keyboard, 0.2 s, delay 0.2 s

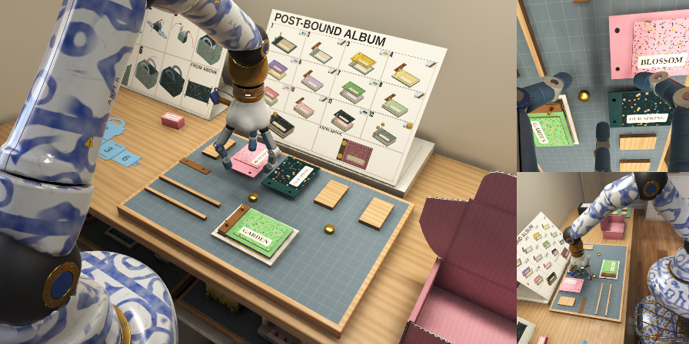R -20 562 737, -1 100 -2, 93 1 37, 77, tips 0 -46 147, 40 23 146, -40 23 146. Base. Camera 658, 0 63 78, 100 0 0

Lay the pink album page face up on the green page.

> d4 f7 w29 q12 x1
